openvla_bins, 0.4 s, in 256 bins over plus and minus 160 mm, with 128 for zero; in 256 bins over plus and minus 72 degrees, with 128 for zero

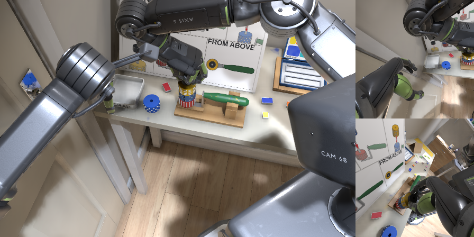R 23 -105 814, 4 52 85, 99 8 -10, 19, tips 16 30 124, 23 64 125, 6 64 125, -10 42 56, -22 41 51. L -153 -50 671, 3 52 85, 41 77 -48, 62, tips 15 -8 125, 24 -85 125, 6 -85 125, -10 -40 66, -21 -39 60. Base. Camera 1567, -3 -53 -85

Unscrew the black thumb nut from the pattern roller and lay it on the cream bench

128 127 128 125 85 58 11 128 130 127 128 127 128 128 127 128 127 128 128 128 128 128 128 128 128 128 128 128 164 128 128 128 128 128 128 128 128 128 128 128 128 128 128 128 128 128 128
